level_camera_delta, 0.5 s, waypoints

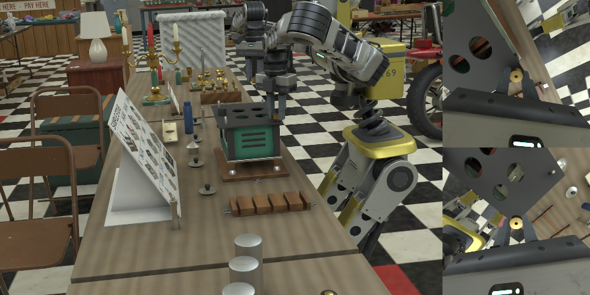R 89 344 1721, -2 100 -3, -88 -1 47, 25. L 138 413 1508, 0 100 0, 78 0 -63, 24. Base. Camera 596, -2 32 95, 100 6 0

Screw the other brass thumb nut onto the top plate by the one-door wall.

R524524515503492498475 L500500500500500500476 B500500500
